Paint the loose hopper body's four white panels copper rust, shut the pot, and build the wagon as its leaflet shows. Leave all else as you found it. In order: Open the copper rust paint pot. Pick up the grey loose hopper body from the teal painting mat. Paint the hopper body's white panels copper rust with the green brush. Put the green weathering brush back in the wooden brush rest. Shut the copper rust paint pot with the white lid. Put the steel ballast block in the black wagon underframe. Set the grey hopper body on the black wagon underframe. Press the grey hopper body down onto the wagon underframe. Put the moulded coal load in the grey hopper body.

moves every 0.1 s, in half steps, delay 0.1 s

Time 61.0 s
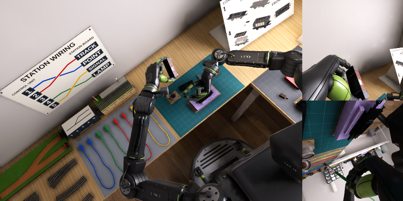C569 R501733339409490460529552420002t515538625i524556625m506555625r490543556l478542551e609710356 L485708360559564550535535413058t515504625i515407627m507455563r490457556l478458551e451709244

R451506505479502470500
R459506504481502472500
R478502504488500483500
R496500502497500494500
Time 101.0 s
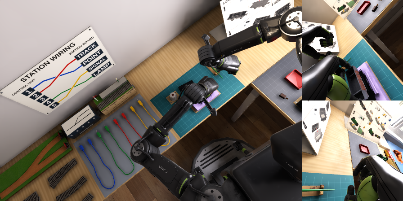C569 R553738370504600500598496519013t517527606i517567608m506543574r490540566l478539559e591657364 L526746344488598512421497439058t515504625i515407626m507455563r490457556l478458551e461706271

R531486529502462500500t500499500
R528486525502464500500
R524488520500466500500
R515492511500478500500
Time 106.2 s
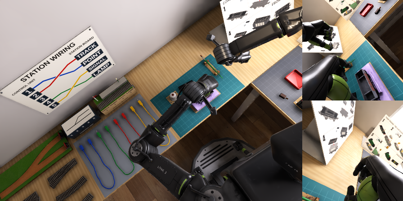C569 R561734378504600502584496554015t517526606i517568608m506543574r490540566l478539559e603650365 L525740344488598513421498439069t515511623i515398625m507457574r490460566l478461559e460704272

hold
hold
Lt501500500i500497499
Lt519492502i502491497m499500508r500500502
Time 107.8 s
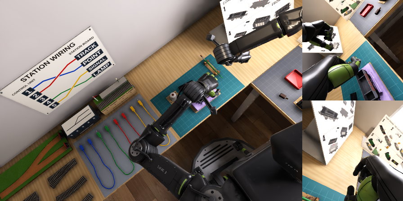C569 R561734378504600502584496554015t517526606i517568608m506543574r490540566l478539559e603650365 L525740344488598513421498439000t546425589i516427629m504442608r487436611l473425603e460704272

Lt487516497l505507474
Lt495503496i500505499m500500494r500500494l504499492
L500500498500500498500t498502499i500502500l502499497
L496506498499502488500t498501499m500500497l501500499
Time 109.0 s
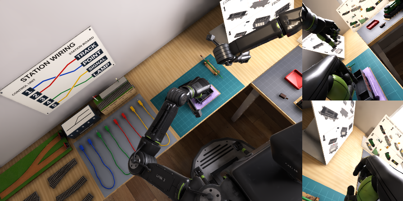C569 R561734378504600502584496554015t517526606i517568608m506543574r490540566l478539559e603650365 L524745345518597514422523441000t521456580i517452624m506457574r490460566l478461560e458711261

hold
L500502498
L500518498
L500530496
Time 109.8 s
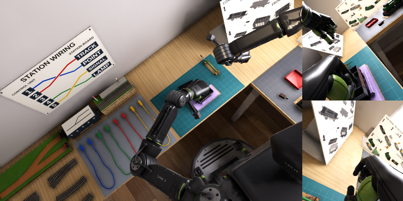C569 R561734378504600502584496554015t517526606i517568608m506543574r490540566l478539559e603650365 L524751345519597514423524441000t521456580i517453624m506457574r490460566l478461560e459713260

L498522496
L498526496i500499500
R500498500 L498526496
L498524496i500498501
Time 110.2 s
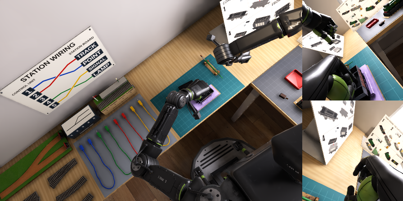C569 R561734378504600502584496554015t517526606i517568608m506543574r490540566l478539559e603650365 L524751345520597516423525441000t521456580i517453624m506457574r490460566l478461560e460714260

L499516494
L499508494
L498500496i499498501
L500490496
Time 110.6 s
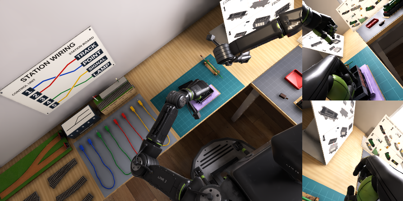C569 R561734378504600502584496554015t517526606i517568608m506543574r490540566l478539559e603650365 L524751345519597515423524441000t521456580i518452624m506457574r490460566l478461560e460714260

L502472498
L502460498e491478511
L500472498i500501500
hold
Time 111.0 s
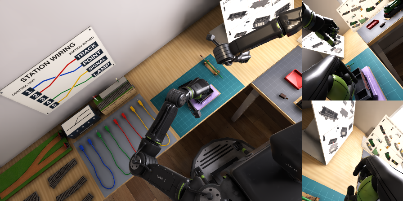C569 R561734378504600502584496554015t517526606i517568608m506543574r490540566l478539559e603650365 L524747345519597514423523441000t521456580i517451625m506457574r490460566l478461560e458711261

L500496498
hold
hold
L502500498
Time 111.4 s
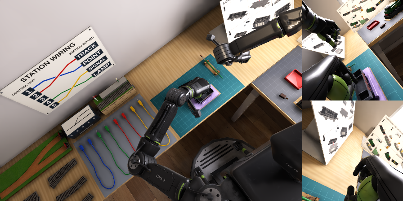C569 R561734378504600502584496554015t517526606i517568608m506543574r490540566l478539559e603650365 L523746345519597514423523441000t521456580i517453624m506457574r490460566l478461560e458710261

L502516498
L502530498
L502528498
L500518498
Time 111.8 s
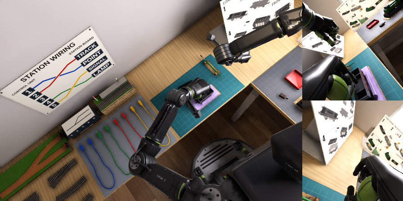C569 R561734378504600502584496554015t517526606i517568608m506543574r490540566l478539559e603650365 L524750345519597514423523441000t521456580i517453624m506457574r490460566l478461560e459712260

L500514498
L500514498
L500520496
L498524496
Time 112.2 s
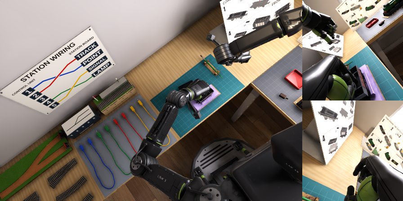C569 R561734378504600502584496554015t517526606i517568608m506543574r490540566l478539559e603650365 L524751345519597515423524441000t521456580i517453624m506457574r490460566l478461560e460713260

L498530496i500498501
L498536496
hold
Li499496501
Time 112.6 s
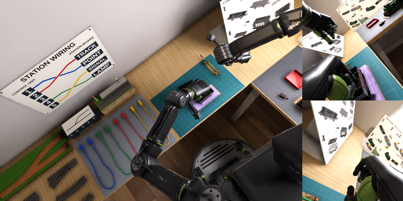C569 R561734378504600502584496554015t517526606i517568608m506543574r490540566l478539559e603650365 L524752345520597516423526442000t521456580i518454624m506457574r490460566l478461560e460713260

L499528494
L497520494
L497512494i499495502
L498504496i499494502
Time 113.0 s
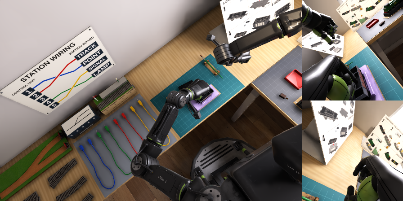C569 R561734378504600502584496554015t517526606i517568608m506543574r490540566l478539559e603650365 L524751345520597515423525441000t521456580i517453624m506457574r490460566l478461560e460713260

L500498496i499496501
L500488496i500499500
L502472498i500499500
L502460500i501504499
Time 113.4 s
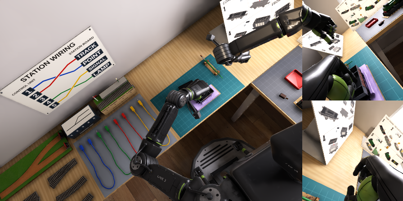C569 R561734378504600502584496554015t517526606i517568608m506543574r490540566l478539559e603650365 L524751345519597514423523441000t521456580i517449625m506457574r490460566l478461560e459713260

L500472500i501504499
hold
Li499500500
L500498498
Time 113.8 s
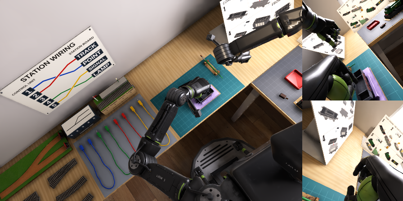C569 R561734378504600502584496554015t517526606i517568608m506543574r490540566l478539559e603650365 L524746345519597514423523441000t521456580i518453624m506457574r490460566l478461560e458711261

R498500498500498500500 L496496498i500499500
R484506495500484500500 L476484504
R469512489502468500500 L449474509
R457516486502462500500 L426482513i500502500
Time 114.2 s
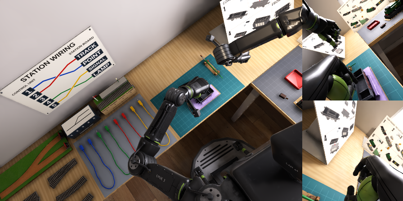C569 R560735378504600502581496558015t517526606i517568608m506543574r490540566l478539559e602650365 L522744345519597514423523441000t521456580i517453624m506457574r490460566l478461560e458710261

R453518486502462500500 L414496516
R451520485500462500500 L410502518i500501500
R449520485500462500500 L414502518500500502500i500499501
R445522485502462500500 L412502518
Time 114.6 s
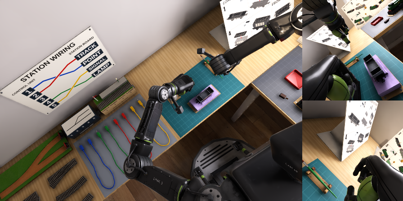C569 R550739375503600504561495579015t517526606i517568608m506543574r490540566l478539559e596652364 L504743349519597514423524441000t521456580i517454624m506457574r490460566l478461560e455707259

R443524483502462500500 L414504516
R441524482500462500500 L412504516
R441524482500462502500 L418502514
R441524484502462502500 L451500509
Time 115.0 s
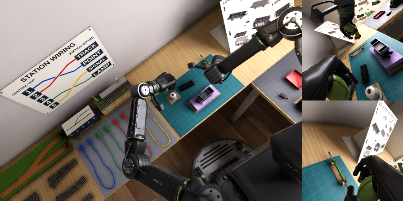C569 R537745372502600505536495593015t517526606i517568608m506543574r490540566l478539559e587655363 L485744353519597514422523441000t521456580i518454624m506457574r490460566l478461560e454705260

R443524485502462502500e476536496
R443524483500462500500e494554503
R445524483500462500500e498562504
R447522487502462502500e494550501
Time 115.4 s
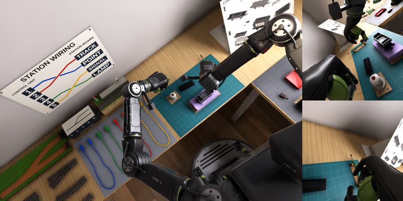C569 R524750369500600505508495600015t517526606i517568608m506543574r490540566l478539559e582662362 L478744354519597514422523441000t521456580i518454624m506457574r490460566l478461560e454704262

R449522487502462502500e490536497 Le498494504
R451520485500462502500e496534498
R455518488500462502500e498532498 L500494500500500500500
R461518488502462500500e498520498
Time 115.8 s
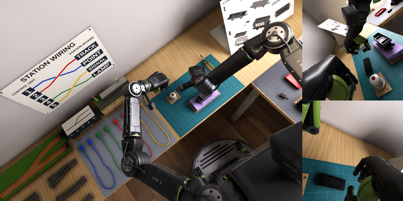C569 R512756366498600505479494598015t517526606i517568608m506543574r490540566l478539559e581671361 L478744354518597514422523441000t521456580i518454624m506457574r490460566l478461560e454703262

R465514491502464502500
R480508494500478502500
hold
L504498498
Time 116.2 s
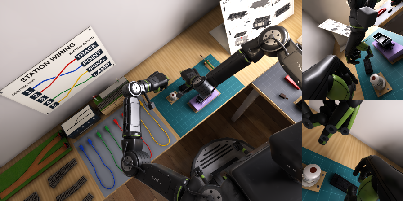C569 R504759364497600505457494590015t517526606i517568608m506543574r490540566l478539559e580674361 L478744354519597514422523441000t521456580i518454624m506457574r490460566l478461560e454703262

hold
R502498498500500500500
hold
hold
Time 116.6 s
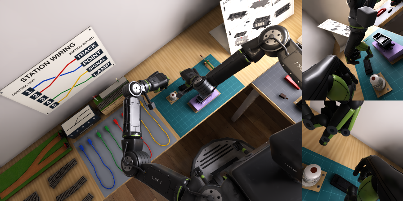C569 R504759364497600505456494590015t517526606i517568608m506543574r490540566l478539559e580674361 L478744354518597514422523441000t521456580i518454624m506457574r490460566l478461560e454703262

L502498500
hold
hold
hold
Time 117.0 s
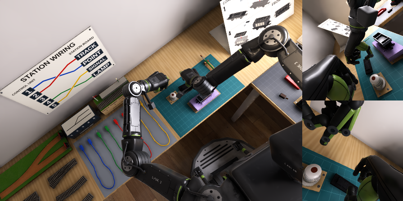C569 R504759364497600505456494590015t517526606i517568608m506543574r490540566l478539559e580674361 L478744354519597514422523441000t521456580i518454624m506457574r490460566l478461560e454703262

R506516501500500498500
R510534499498500498500
R508536499
R504526500
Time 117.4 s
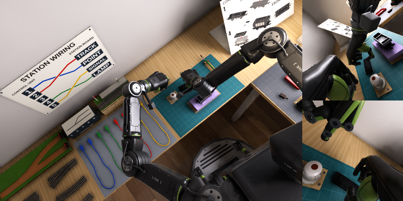C569 R505763364498600505456495590015t517526606i517568608m506543574r490540566l478539559e580676361 L478744354519597514422523441000t521456580i518454624m506457574r490460566l478461560e454703262

R502512498
hold
hold
R502498500
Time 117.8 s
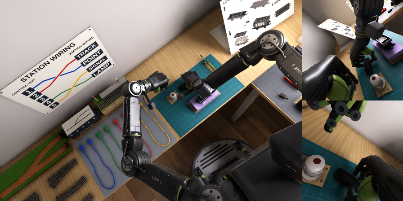C569 R505767364498600504456495590015t517526606i517568608m506543574r490540566l478539559e579679360 L478744354519597514422523441000t521456580i518454624m506457574r490460566l478461560e454703262

Rt500505500i500495500
hold
Ri500495500
Ri501495500
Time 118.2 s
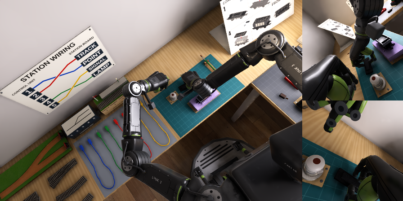C569 R505767364498600504456495590009t517530606i518564608m506543574r490540566l478539559e579679360 L478744354519597514422523441000t521456580i518454624m506457574r490460566l478461560e454703262

Rt500501500i500495500
Rt500502500i500495500
Rt500501500i500499500
Rt501501498i501498498m500500499r500500499
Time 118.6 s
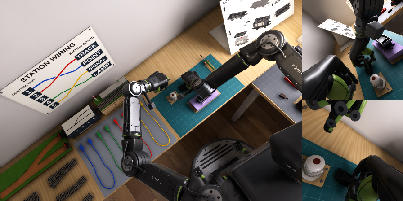C569 R505767364498600504456495590006t517531607i518560608m506543574r490540566l478539559e579679360 L478744354519597514422523441000t521456580i518454624m506457574r490460566l478461560e454703262

R502498498t501503498i501496497m500500497r500500497l501501498
R502488498
R504474498t500504498i501495498m500500497r500500497l501501497
R511456493500498500500m500500497r500500497
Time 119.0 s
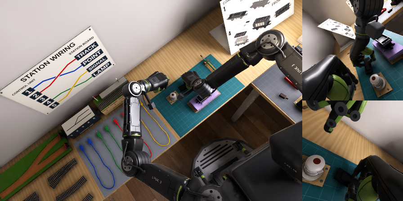C569 R505766364498600504456495590006t518531607i518560608m506543572r490540564l479539558e580678360 L478744354519597514422523441000t521456580i518454624m506457574r490460566l478461560e454703262

R520442482500494500500m500500497l500500498
R533430473500490500500m500500497r500500497l500500498
R542428462500488500500
R553436453500486500500m500500497r500501498l500501498
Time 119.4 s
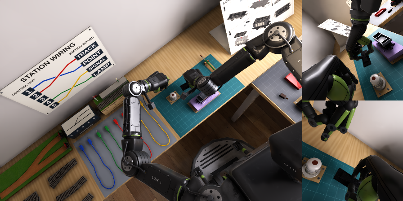C569 R509754360497600504453495588005t518532607i519560608m506544568r490540561l479540555e584670363 L478744354519597514422523441000t521456580i518454624m506457574r490460566l478461560e454703262

R561450446500484500500
R564482444500482500500
R561510446500482498500m500501499r500501499l500501499
R540516464498488498500
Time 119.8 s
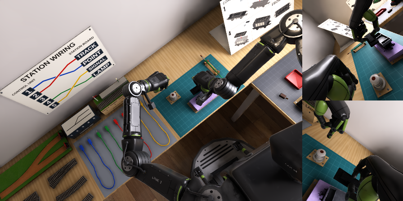C569 R522744349496600505443494582005t518532607i519560608m506544565r490541559l478541553e594663366 L478744354519597514422523441000t521456580i518454624m506457574r490460566l478461560e454703262

hold
hold
hold
R504506500500500502500
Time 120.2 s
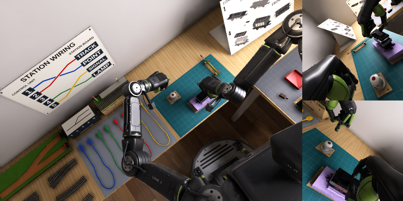C569 R526747345497600504438495579006t518532607i519560608m506544565r490542558l478542552e596664366 L478744354519597514422523441000t521456580i518454624m506457574r490460566l478461560e454703262

R506514503500498504500
R506516503
R504512500
R502508498 L502498498
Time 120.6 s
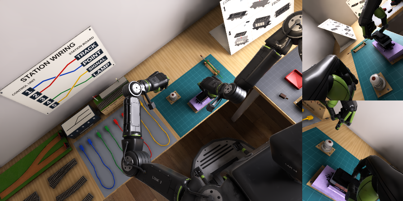C569 R527749345496600503438495578006t518532607i519560608m506544565r490542558l478542552e598666366 L478744354518597514422523441000t521456580i518454624m506457574r490460566l478461560e454703262

R500508498
hold
R502500500
hold
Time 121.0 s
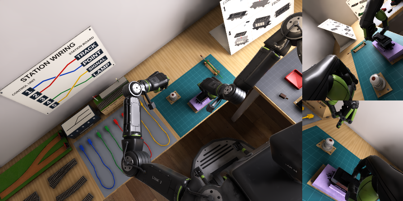C569 R527751345496600503438495578006t518532606i519561608m506544565r490542558l478542552e597668366 L478744354518597514422523441000t521456580i518454624m506457574r490460566l478461560e454703262

hold
hold
Rt499502499i500497498
Rt500501500i500499500
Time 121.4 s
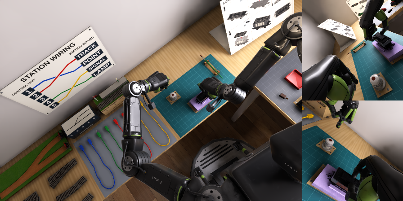C569 R527751345496600503438495578006t518532606i519561608m506544565r490542558l478542552e597668366 L478744354518597514422523441000t521456580i518454624m506457574r490460566l478461560e454703262

Rt500498500i500502500
Rt500497501i500503500
Rt500497500
hold
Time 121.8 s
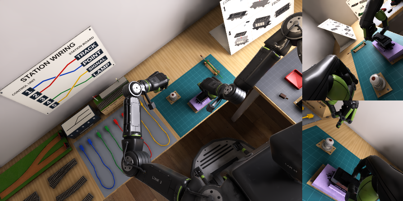C569 R527751345496600503438495578008t518531606i519562608m506544565r490542558l478542552e597668366 L478744354518597514422523441000t521456580i518454624m506457574r490460566l478461560e454703262

Rt500497500i500502500
hold
R502494498t500498500
R502486498
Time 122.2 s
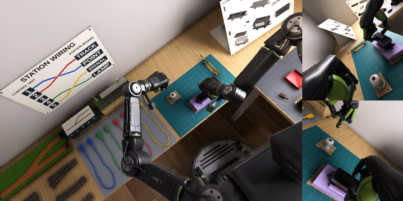C569 R527751346496600503438495578012t518527606i518565608m506544565r490542558l478542552e597668366 L478744354519597514422523441000t521456580i518454624m506457574r490460566l478461560e454703262

R500474498t500501500i500501500m500499502r500500502l500500501
R500462498i499501500m500499505r500500503l501498503
R502462498m500499507r500500504l500499502
R502478498m500500506r500500504l501498503e504480500
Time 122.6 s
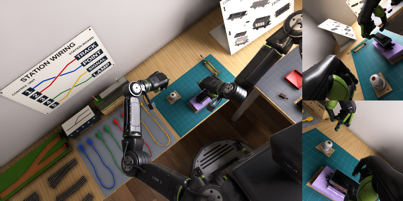C569 R527746345495600503438495578012t518528606i518566608m506544567r490541560l478541554e598664366 L478744354519597514422523441000t521456580i518454624m506457574r490460566l478461560e454703262

Rm500500504l501498503e498488500
hold
Rm500500502r500500502l500500502
R501500490494502501500
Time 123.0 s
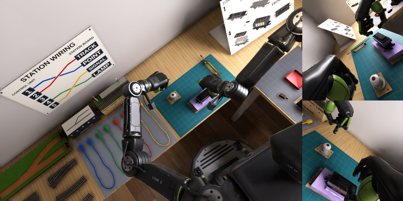C569 R527744345495600503438495578012t518528606i517566608m506543573r490541564l479538557e598661366 L478744354518597514422523441000t521456580i518454624m506457574r490460566l478461560e454703262

R499502470480506504500t499500500l500500501
R497504451469508505500r500499501l500500501
R495504443465510505500
R496504441463510505500
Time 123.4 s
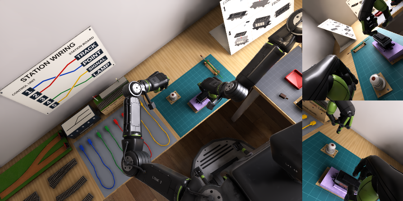C569 R526744339493599490441504580012t517528606i517566608m506543574r490541565l479539559e599663367 L478744354519597514422523441000t521456580i518454624m506457574r490460566l478461560e454703262

R495504443463510505500
R495504443463508505500
R495500443463510507500
R495496445463510505500
